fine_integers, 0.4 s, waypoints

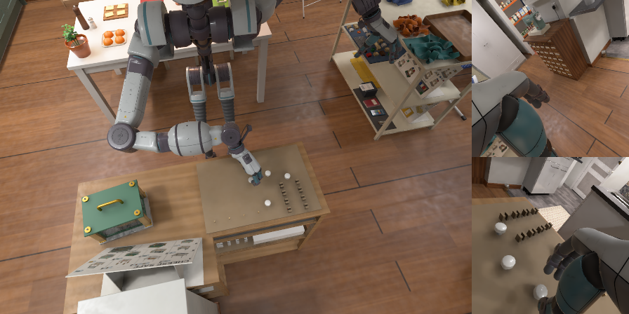R 596 152 75, 0 0 -100, 87 49 0, 41, tips 21 27 153, 34 88 155, 9 89 155. L 267 739 409, 0 1 -100, -38 -92 -1, 119, tips 22 14 152, 30 -130 154, 6 -130 154. Base. Camera 1173 58 1210, -52 3 -86, 12 99 -4
59575,15162,7451,15929,27053,-12,4093,2148,2726,15294,3381,8834,15478,900,8884,15473,26678,73887,40946,-30719,6064,86,11900,2153,1360,15192,2990,-12960,15360,580,-13013,15448,0,0,0

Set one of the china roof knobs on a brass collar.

59710,15201,3390,15926,27051,126,4064,2162,2749,15259,3378,8823,15435,975,8873,15434,26712,73938,40942,-30723,6065,84,11900,2153,1360,15192,2990,-12960,15360,580,-13013,15448,3,6,1
